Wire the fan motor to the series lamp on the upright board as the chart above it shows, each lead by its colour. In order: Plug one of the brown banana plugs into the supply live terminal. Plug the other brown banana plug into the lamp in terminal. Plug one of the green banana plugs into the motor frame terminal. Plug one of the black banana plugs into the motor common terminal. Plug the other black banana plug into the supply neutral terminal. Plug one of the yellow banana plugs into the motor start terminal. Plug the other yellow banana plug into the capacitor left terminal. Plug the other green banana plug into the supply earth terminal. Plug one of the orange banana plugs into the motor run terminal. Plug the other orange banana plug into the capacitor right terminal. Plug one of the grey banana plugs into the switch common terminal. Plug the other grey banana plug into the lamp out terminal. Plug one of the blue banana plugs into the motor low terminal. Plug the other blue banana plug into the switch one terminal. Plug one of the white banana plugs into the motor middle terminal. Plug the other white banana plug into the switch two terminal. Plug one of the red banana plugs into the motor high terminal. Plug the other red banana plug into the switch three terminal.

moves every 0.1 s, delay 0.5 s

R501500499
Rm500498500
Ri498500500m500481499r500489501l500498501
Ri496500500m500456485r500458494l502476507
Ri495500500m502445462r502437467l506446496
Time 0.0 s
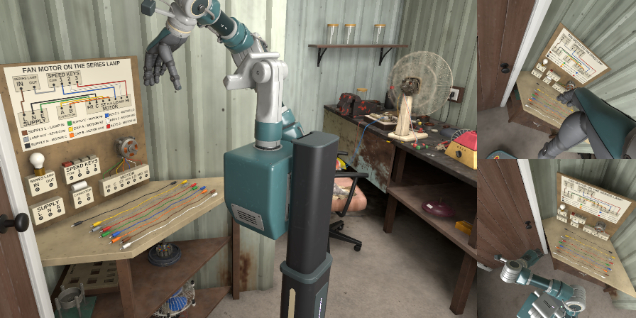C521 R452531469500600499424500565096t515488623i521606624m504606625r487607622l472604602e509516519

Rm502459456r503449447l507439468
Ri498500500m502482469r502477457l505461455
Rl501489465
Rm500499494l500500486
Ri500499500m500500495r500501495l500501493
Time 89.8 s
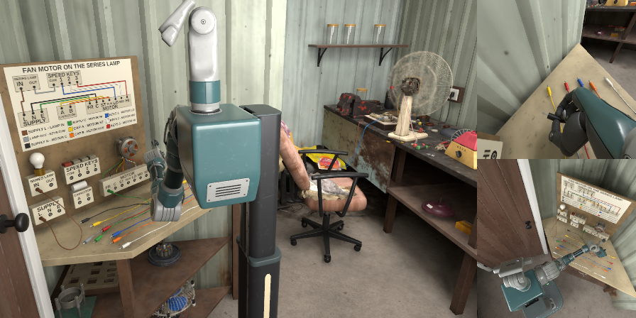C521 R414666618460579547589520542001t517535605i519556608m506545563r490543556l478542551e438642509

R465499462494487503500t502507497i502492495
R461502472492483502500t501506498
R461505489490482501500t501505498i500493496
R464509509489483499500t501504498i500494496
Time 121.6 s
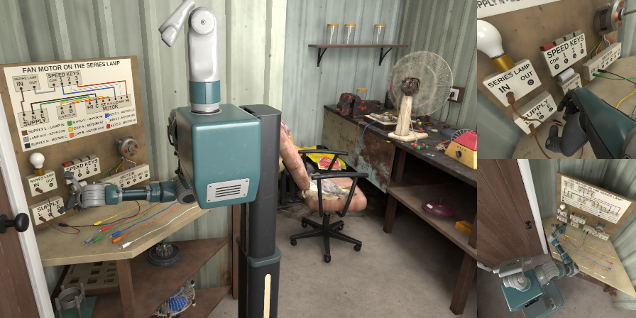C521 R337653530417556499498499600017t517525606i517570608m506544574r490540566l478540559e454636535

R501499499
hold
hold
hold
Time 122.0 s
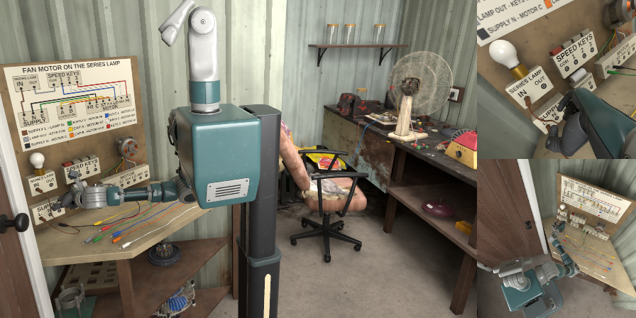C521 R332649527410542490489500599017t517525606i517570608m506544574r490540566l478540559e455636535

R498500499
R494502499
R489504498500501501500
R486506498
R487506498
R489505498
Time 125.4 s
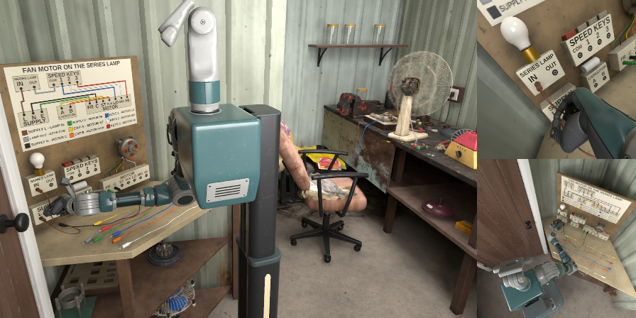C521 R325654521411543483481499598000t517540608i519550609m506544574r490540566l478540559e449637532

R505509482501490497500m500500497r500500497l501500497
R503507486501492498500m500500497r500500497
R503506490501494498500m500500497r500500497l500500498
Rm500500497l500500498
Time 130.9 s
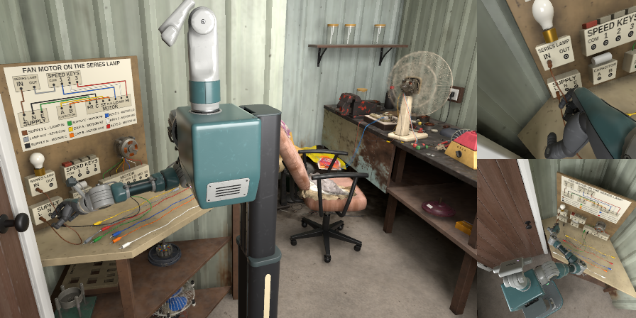C521 R337657510430561463454500589034t515513609i515580610m506544574r490540566l478539559e453625549

R503501495503497496500t500494509i500507510
R503502492504495494500t500491513i500509514
R504504491505494493500t498485512i500513511
R505504490506494493500t500484506i500513504
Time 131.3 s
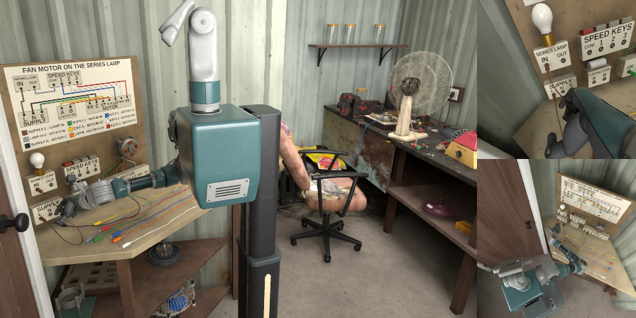C521 R339655511431564466455500589034t515513609i515580610m506544574r490540566l478539559e453624551

R505504490506493492500t502489502i500510501
R505503490506493492500t501495500
R506503490506493492500t500498500
R506503490506493492500
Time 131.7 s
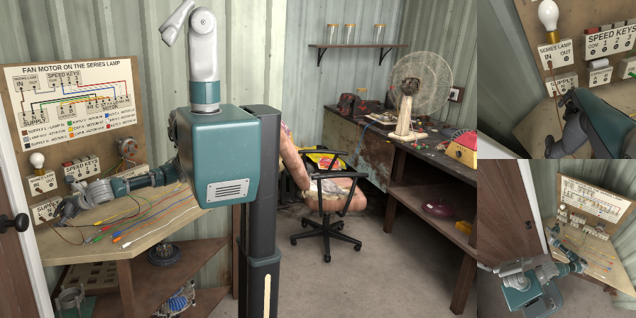C521 R340656509436569465452499587044t515507618i515588621m506544574r490540566l478539559e451622552

R506503491505494492500
R506503491505494492500e488492502
R506503491506493493500
R506503491506494493500
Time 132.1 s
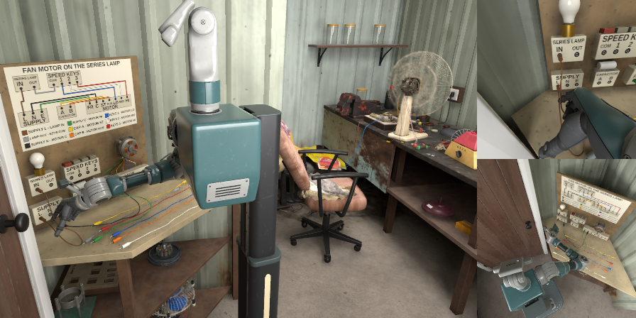C521 R342658505448579466443498582066t516492624i515602625m506544574r490540566l478539559e446619553

R506503492505495493500
R505501494503496495500
R504501496502497497500
R503500497501498498500
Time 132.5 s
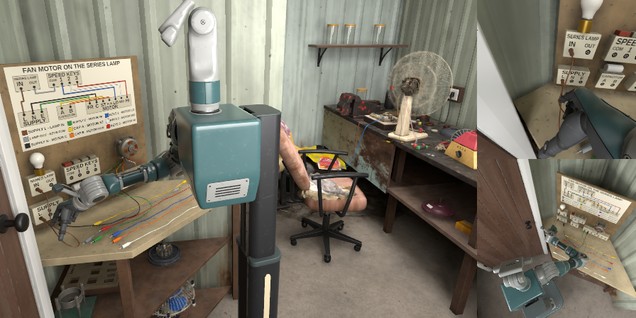C521 R345660502461587469435499576067t515491624i515602625m506544574r490540566l478539559e441617554

R502499499
R502495501
R503490502
R505485503
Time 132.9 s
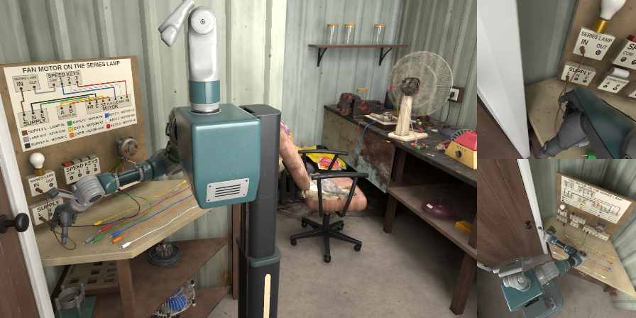C521 R347662499472592473429500571067t515491624i515602625m506544574r490540566l478539559e438616553

R506482503
R506480504
R506480504e499485511
R505481504e499484511
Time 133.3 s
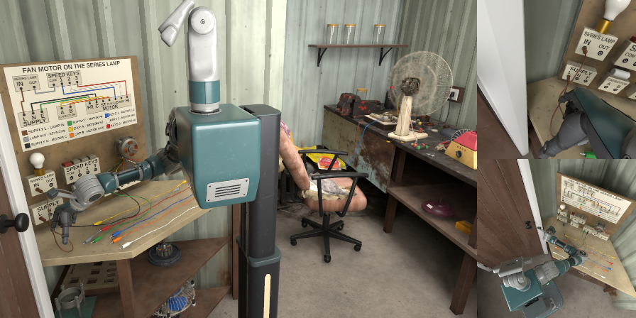C521 R348661498474593473428500570067t515491624i515602625m506544574r490540566l478539559e437615553

R505483504
R504487502
R503491501
R502495501
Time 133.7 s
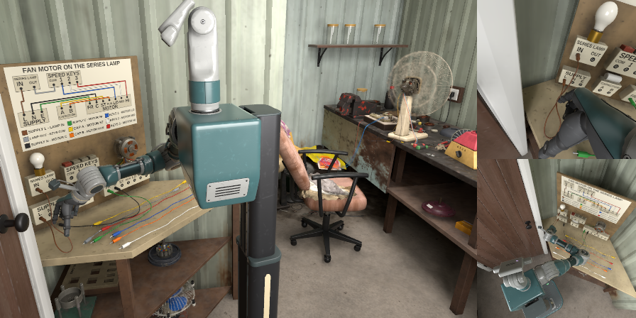C521 R350654500474593473428500570067t515491624i515602625m506544574r490540566l478539559e438611556

hold
hold
hold
R505501506501502501500t500506500i500493500
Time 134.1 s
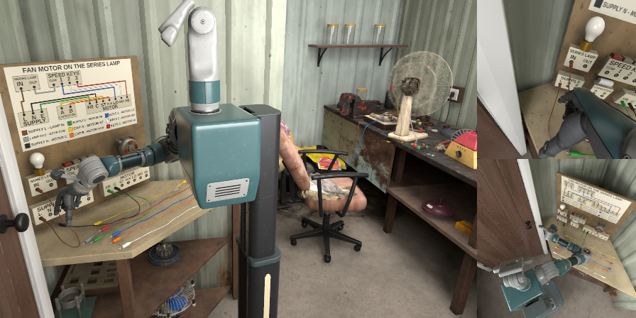C521 R351647502474593473428500570067t515491624i515602625m506544574r490540566l478539559e437606560

R510503514501505501500t500512501i500488500
R514505522500508502500t500512499i500487496
R515507527500510502500t500510494i500488488
R514510530501512502500t500510488i501488483e519491510
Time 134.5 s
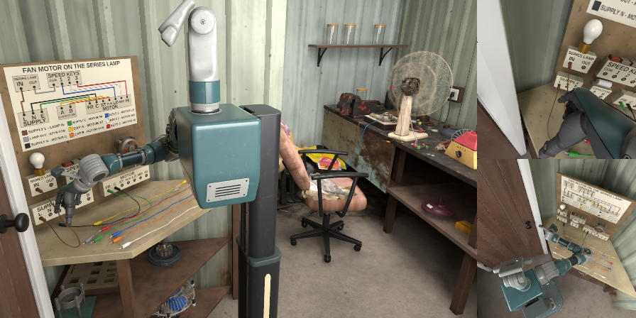C521 R352646502474593473428500570067t515491624i515602625m506544574r490540566l478539559e437605561

R511511530501513503500t500511484i501490487e518495507
R508513530501513503500t501510487i502490494
R505515529501514503500t501511493i501491499
R500517526501515503500t501510498i501495500
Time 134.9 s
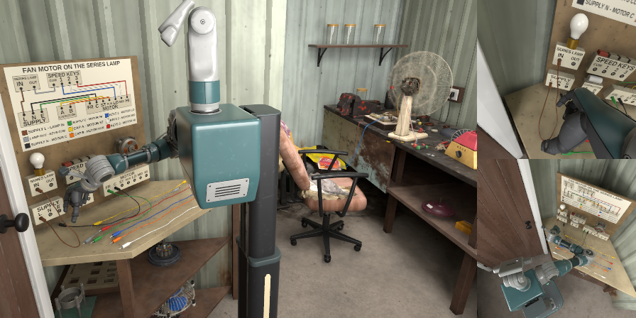C521 R356649512470592476436499577044t515505623i515585621m506544574r490540566l478539559e444602565

R495517524501515503500t500504499i500497500e502515492
R490518521501514502500
R487518519501514503500t500499500
R483519518502515503500t501502500
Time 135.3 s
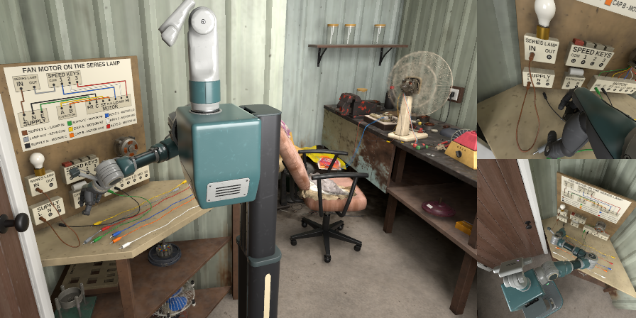C521 R359653524463591483450496587026t516517608i517573608m506544574r490540566l478539559e449601566

R481519516502514503500t500500499i500498499m500500499r500500499
R480517513501513503500t500501500i500500499m500500501r499500500
R481515510500511502500t500501500i500501500m500500501
R485512507500509502500i500501500m500500501
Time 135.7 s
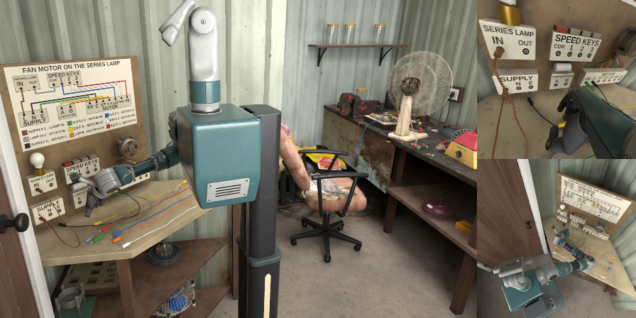C521 R355662536455589494473493596018t516523606i517569608m506544574r490540566l478539559e451610561

R489508504501506502500
R496504501
R499500500500501500500
hold
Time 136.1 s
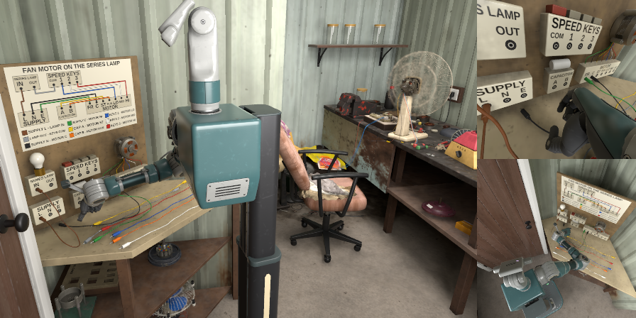C521 R347669542452588504491491599017t517524606i517568607m506544574r490540566l478539559e446618554

hold
R497501497
R492504495e492501495
R488507493
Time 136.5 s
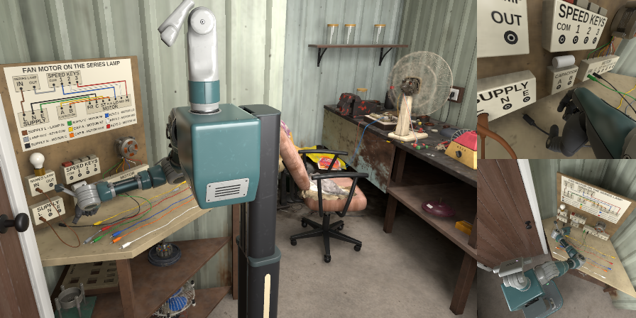C521 R342673543451587508498490599016t517525606i517569607m506544575r490540566l478539559e442622548

R485509493
R483510494
R482509496500499501500
R484509499
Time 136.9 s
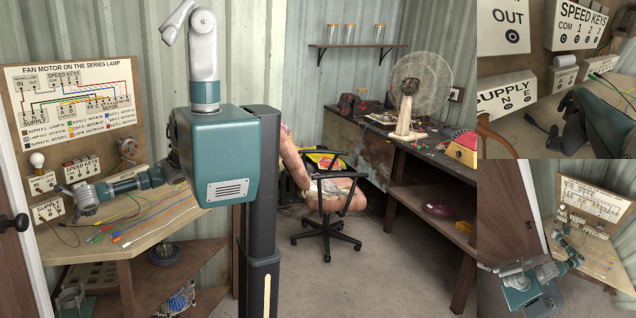C521 R341673543452587507498491600016t517525606i517569607m506544575r490540566l478539559e441623548

R487508502
R491505503
R496503501
R499502500
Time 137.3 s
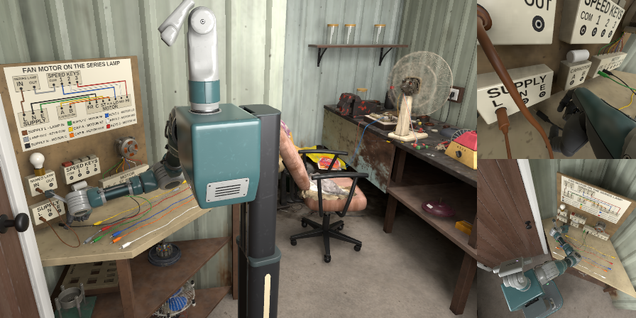C521 R334677541452587508498491600016t517525606i517569607m506544575r490540566l478539559e435625542

hold
hold
Rt500502501i500498501
Rt500504501i500496501
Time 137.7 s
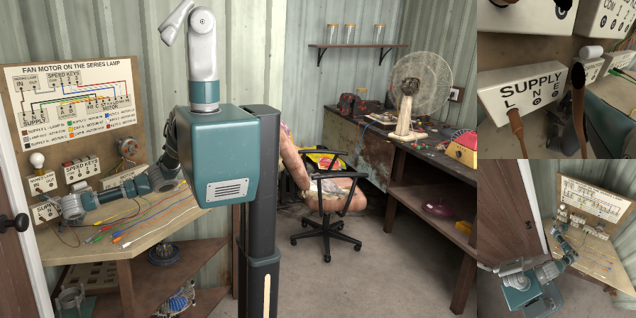C521 R328681541451587507498491600016t517525606i517569607m506544575r490540566l478539559e431626538

Ri500495500
Rt500503500i501495500
Rt500502500i501495500
Rt500502500i501495500
Rt500502500i501495500
